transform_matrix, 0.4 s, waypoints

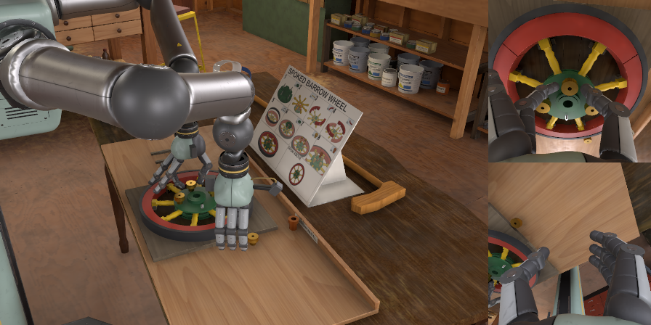R 407 -363 928, 0 0 -100, -49 -87 0, 64, tips 0 -42 145, 23 40 146, 0 40 146, -23 40 147. L 424 2 840, 0 0 -100, 100 -1 0, 33, tips 0 27 145, 23 -102 129, 0 -24 147, -23 -101 130. Base. Camera 84 -1168 1587, 34 80 -49, 92 -40 0
right matrix: 0.872 -0.489 0.004 0.407 -0.489 -0.872 0.000 -0.363 0.003 -0.002 -1.000 0.928; gripper: 0.064; thumb: 0.000 -0.042 0.145; index: 0.023 0.040 0.146; middle: 0.000 0.040 0.146; ring: -0.023 0.040 0.147
left matrix: 0.010 1.000 0.005 0.424 1.000 -0.010 0.003 0.002 0.003 0.004 -1.000 0.840; gripper: 0.033; thumb: 0.000 0.027 0.145; index: 0.023 -0.102 0.129; middle: 0.000 -0.024 0.147; ring: -0.023 -0.101 0.130
base: 0.000 0.000 0.000

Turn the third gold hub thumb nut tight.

right matrix: 0.872 -0.489 0.003 0.407 -0.489 -0.872 0.000 -0.363 0.003 -0.001 -1.000 0.928; thumb: 0.000 -0.043 0.145; index: 0.023 0.039 0.146; middle: 0.000 0.039 0.146
left matrix: 0.085 0.996 -0.002 0.423 0.996 -0.085 -0.002 -0.003 -0.003 -0.002 -1.000 0.840; gripper: 0.019; thumb: 0.000 0.020 0.145; middle: 0.000 -0.016 0.147; ring: -0.023 -0.103 0.129
base: 0.000 0.001 0.001
